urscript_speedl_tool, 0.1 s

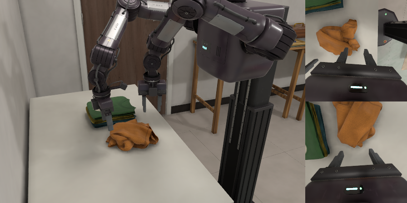R -176 579 975, 9 99 4, 40 0 -92, 80. L 3 542 1030, 0 100 0, 99 -1 10, 49. Base. Camera 685, 1 44 90, 100 -1 0

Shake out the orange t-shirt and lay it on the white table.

speedl(in_tool([-0.006, 0.003, 0.021, 0.00, 0.00, 0.00]), a=5) # right
rq_move(70) # right
speedl(in_tool([0.079, -0.021, 0.086, -0.03, -0.01, 0.52]), a=5) # left
rq_move(145) # left
set_base([0.000, 0.000, 0.00])
